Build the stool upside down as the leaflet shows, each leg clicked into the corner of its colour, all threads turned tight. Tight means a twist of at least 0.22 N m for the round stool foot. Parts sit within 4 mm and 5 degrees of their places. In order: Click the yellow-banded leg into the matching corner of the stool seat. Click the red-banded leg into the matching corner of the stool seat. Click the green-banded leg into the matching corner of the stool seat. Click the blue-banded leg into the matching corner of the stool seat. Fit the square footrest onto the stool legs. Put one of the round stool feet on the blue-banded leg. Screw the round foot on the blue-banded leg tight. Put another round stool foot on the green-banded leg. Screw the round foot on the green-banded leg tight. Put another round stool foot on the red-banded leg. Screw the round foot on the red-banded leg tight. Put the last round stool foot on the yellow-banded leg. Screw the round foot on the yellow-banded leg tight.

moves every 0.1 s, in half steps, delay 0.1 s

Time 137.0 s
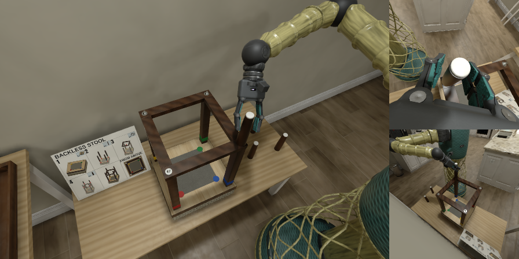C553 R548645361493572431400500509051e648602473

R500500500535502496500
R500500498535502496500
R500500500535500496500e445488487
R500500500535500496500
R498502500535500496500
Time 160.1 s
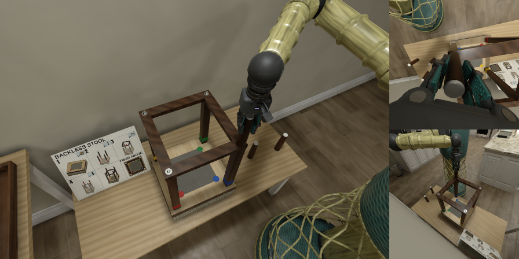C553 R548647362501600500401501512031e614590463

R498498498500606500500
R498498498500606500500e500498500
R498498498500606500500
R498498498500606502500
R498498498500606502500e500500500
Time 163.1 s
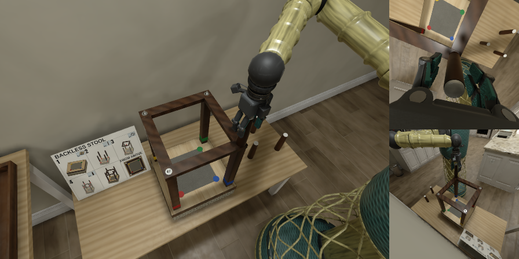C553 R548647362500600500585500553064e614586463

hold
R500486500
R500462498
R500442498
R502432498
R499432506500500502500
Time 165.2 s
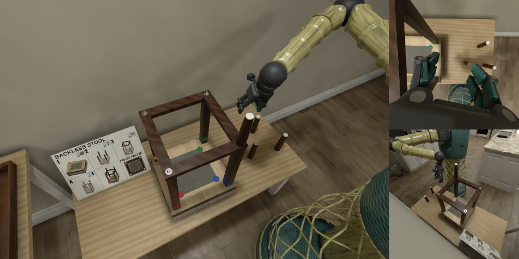C553 R564675410491595529599504516073e655602474

R541580559518518500500
R541580557518516500500
R543582558518514498500
R543582558518514498500
R543582558516514500500
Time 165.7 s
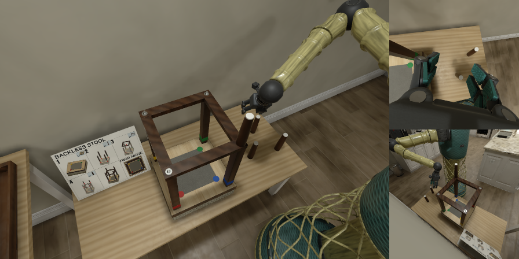C553 R575697426498589545600502501073e663606474

R544582556516512500500
R546580552516508498500
R546580550515508496500
R546580550512508497500
R546584552514508498500
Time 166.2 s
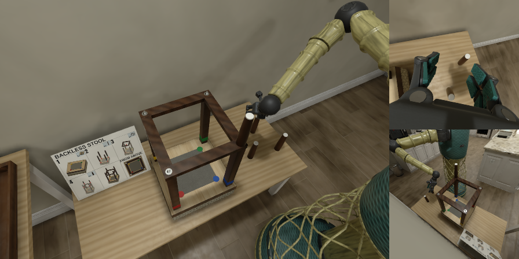C553 R588720441504582557600501492073e664609474

R548582550514506498500
R548582548512506497500e476516497
R545576546512506497500e476522497
R539568541510506497500e468520496
R530554532508504497500
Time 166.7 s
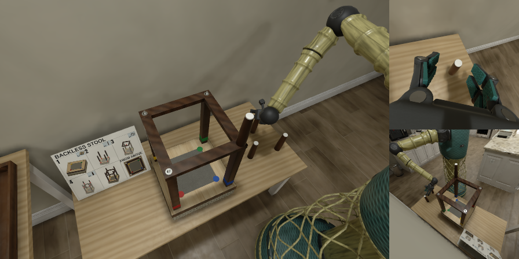C553 R600742455510574567599500486073e658613474

R523536523506502499500
R513520512504502499500
R507508505
hold
hold
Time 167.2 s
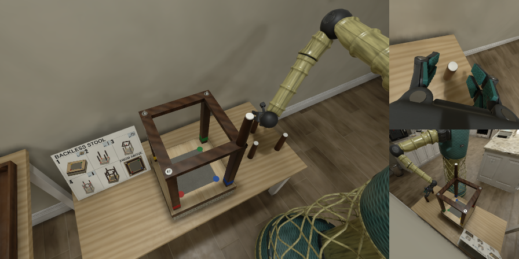C553 R605750460513571570599499483073e652616473

hold
R499520506
R500542514
R502554520498498500500
R504554521
R506554519
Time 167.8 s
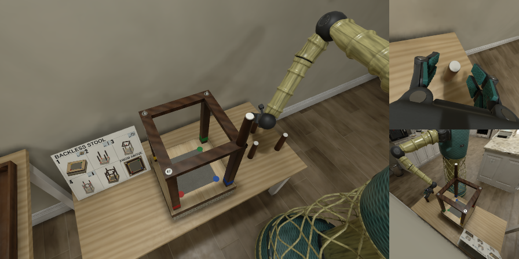C553 R605757463512571569599499484073e647618472

R504550519
R502542516
R501530512
R501516506
hold
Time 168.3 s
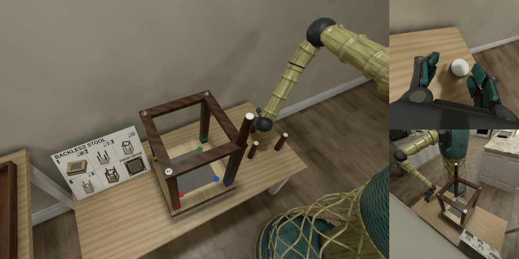C553 R606769467512571569599499484073e639623470

hold
R500498500500500500460
R500498500500500500460
R500498500500500500460
R500498498500500500460
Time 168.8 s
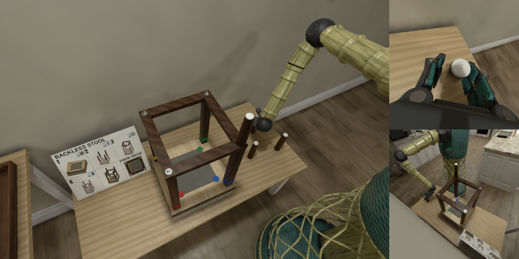C553 R606771468512571569599499484037e639624470

R500498498502500502467
hold
R500500500500500500500
hold
R500498498
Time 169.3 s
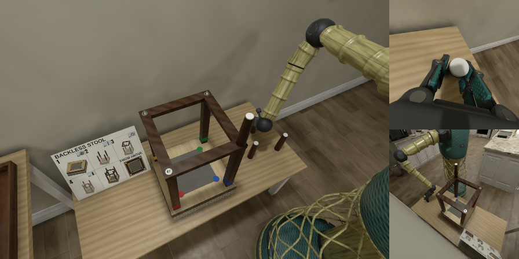C553 R606771468512571569599499484032e639624470

hold
hold
R500476500
R500452498
R497436496500498500500
R491428493500494500500
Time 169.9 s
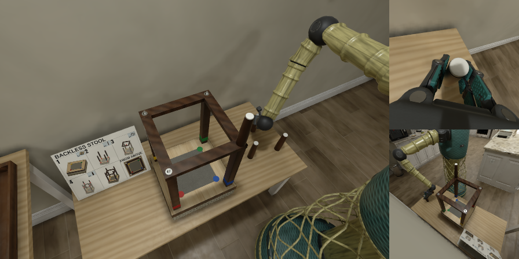C553 R606766468512572569599499484032e643621471

R481418488500490502500
R474410485502486502500
R468406480502482502500
R466404478502478502500
R464404478502478502500
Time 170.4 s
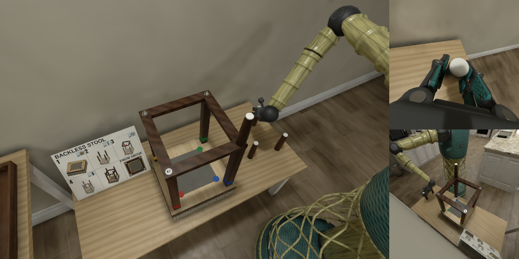C553 R601746465505572569600500493032e661612474

R464404478502478502500
R462402477502478502500
R462404477502478502500
R461406475502478502500e553490496
R459404475502478502500e545488495
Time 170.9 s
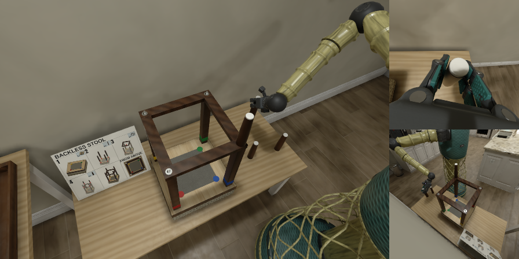C553 R591720459489572569599502513032e681609473

R459408477502478502500
R455410476502478502500
R449410476502476502500
R447414475500476502500
R443416475500478502500
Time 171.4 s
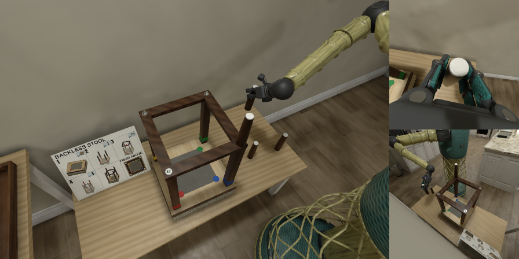C553 R578693452472571565593504536032e690607472

R439418474502478502500
R435418472502476500500
R433422474500476500500
R431424473500478500500
R429428473502478500500
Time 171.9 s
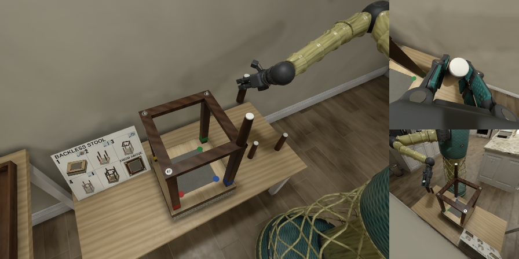C553 R561671445458571557583504555032e687607472

R425430473502476500500
R425430475500476500500
R427432475500478500500
R425432473500478500500
R423434470502478500500
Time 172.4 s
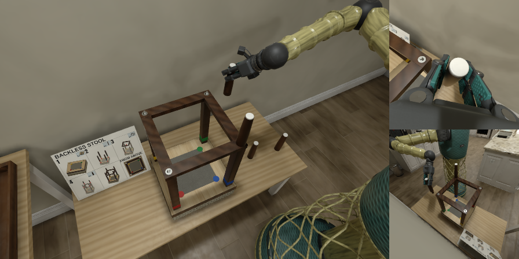C553 R541652438448571547570504572032e674605474

R425438473502480500500
R433454472502486500500
R441472473502492498500
R452488478e442490497
R466496484502500498500e456496497
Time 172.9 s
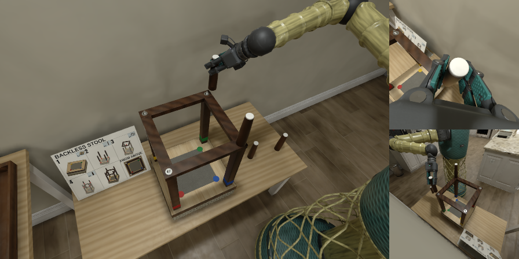C553 R522639431442571540558502581032e656599474

R485498490
R497496496502500500500
hold
hold
hold
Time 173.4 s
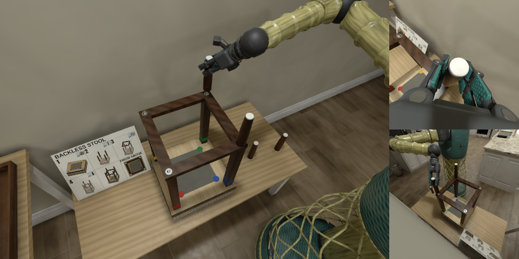C553 R517638429443571541558500581032e650599473

R502504498
R502508496
R502510496
R500510496
R500510496
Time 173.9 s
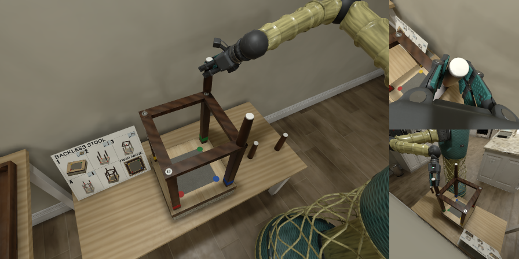C553 R517640429443571541558500581032e650599473

R500510498
R500510498500498500500
R500510498
R500510498
R500508498
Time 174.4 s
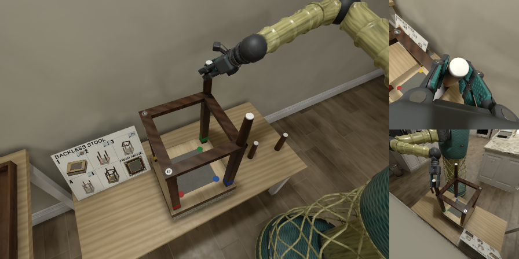C553 R517644429443571540557500582032e650599473

R500506498
hold
hold
R500502498500500500518
hold
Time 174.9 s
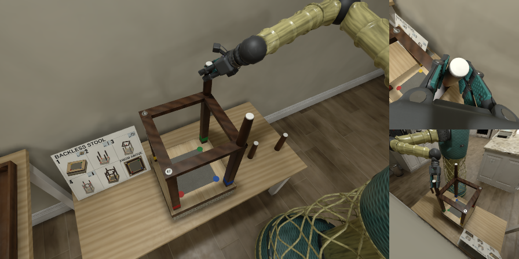C553 R517645429442571540557500582032e650600473

hold
hold
R500498498496500498500
R500500498490500487500
R500500498485500476500
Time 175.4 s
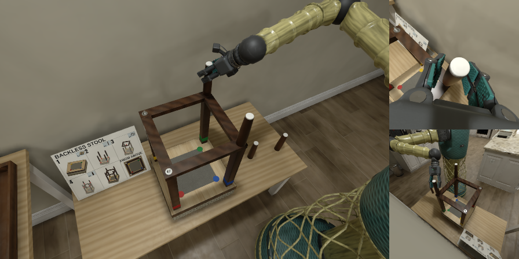C553 R517645429444573539557501582050e650600473

R500500498481500472500
R502502498479500471500
R502500498479500471500
R500500496479500471500
R500500496479500471500
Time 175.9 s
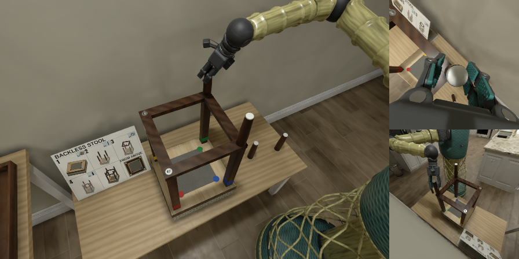C553 R518645429465591524557501582050e644597472

R502500496481500472500
R502500498481500472500
R500500498479500471500
R500500496479500471500e463498491
R500500496483488474495
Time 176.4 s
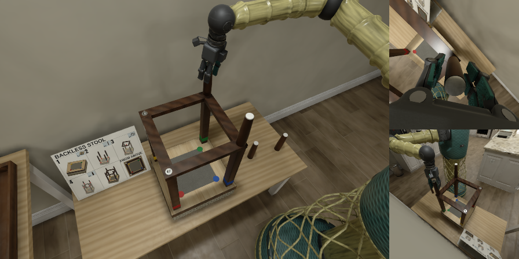C553 R518646428491599505558501582050e636594470

R502500498492450485500
R502498498499414496500
R502496498502398500500
R500498498502396500500
R498500498500398500500e498504500
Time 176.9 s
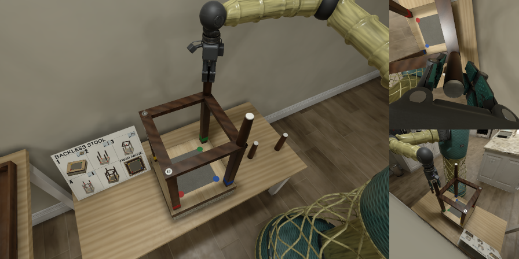C553 R518646428501600499498501600045e631593469

R498500498500396500500
R500498498500398502500
R502498498500398502500
R502498498500398500500e498504500
R500498498500398500500
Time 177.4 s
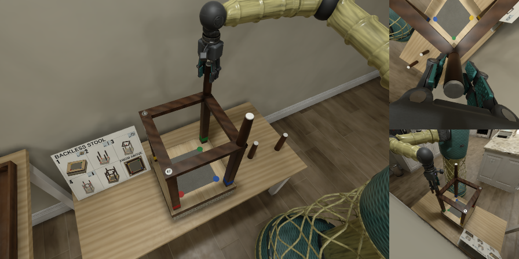C553 R518646428500600499417501555045e631594469

R498500498500398500500
R500500498500396500500
R500498498500396500500e498504500
R500498498500398502500
R500500498500398502500
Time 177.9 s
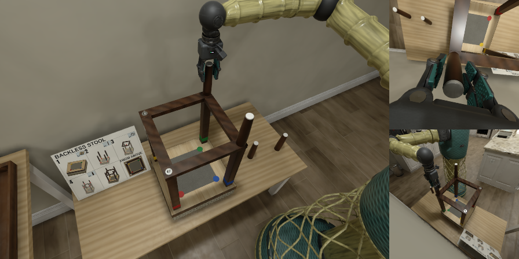C553 R518646428501600499407500462045e631594469

R502500498502398500500
R500498498502398500500e498502500
R500498498500396500500
R500498498500396500500
R500500498500410500500
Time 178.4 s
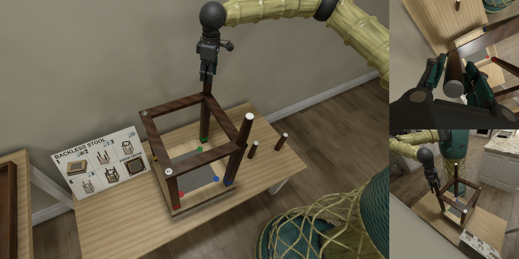C553 R518646428501600499478499402045e631595469

R500500498500450500500
hold
hold
R500498498500524500482e498506500
R500498498500550500500
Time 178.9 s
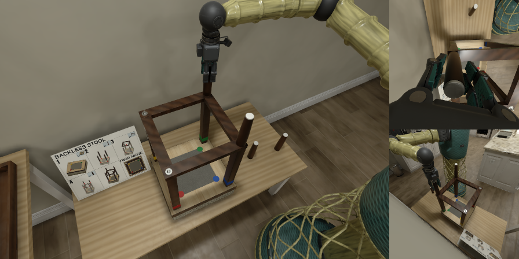C553 R518646428501600499510499401045e631594469

R500500498500576500500
R500498498500594500500
R500498498500600500500
R500498498500604500500e498504500
R500498498500604500500
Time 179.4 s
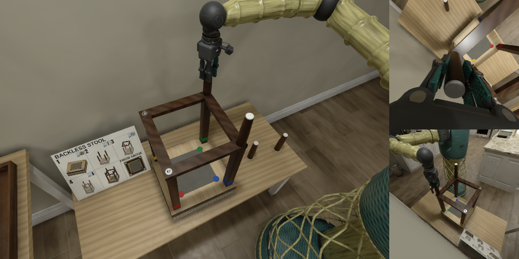C553 R518646428500600499435500424031e631594469

R500498498500604500500
R500498496500604498500
R500498496500604498500
R500498498500604500500
R500498498500604500500e498504500
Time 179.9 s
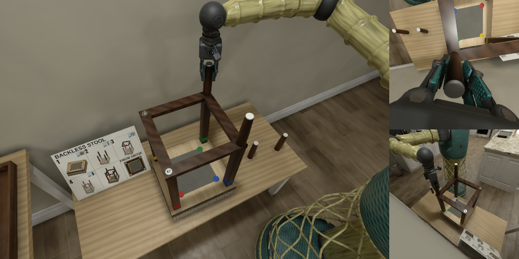C553 R518646428501600500401501512031e631594469

R500498498500604500500
R500498498500604500500
R499498496500604500500
R498498498500604500500
R498498498500602500500e498506500
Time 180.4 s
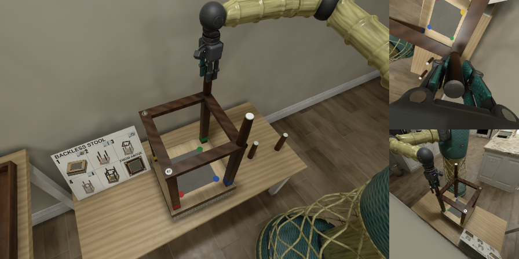C553 R518646428501600500454501589031e631594469

R498498498500604500500
R500498498500604500500
R500498498500604500500
R498498498500604500500
R498498498500604500500
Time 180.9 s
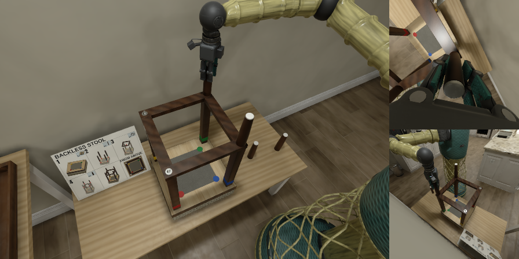C553 R518646428501600499548500588031e631594469

R498498498500606500500
R500498498502604500500e498504500
R500498498502604500500
R500500498500604500500
R500500498500604500500
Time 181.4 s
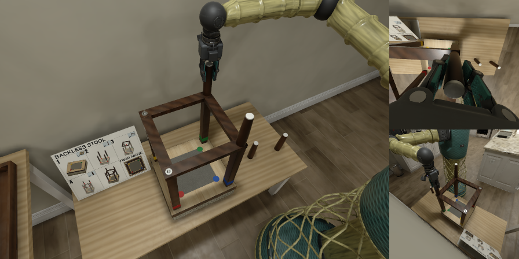C553 R518646428500600500600500509031e631594469

R500500498500604500500
R500500498500602500500e500500500
R500500498500592500514
R500498498500538500500
R500498498500474500500
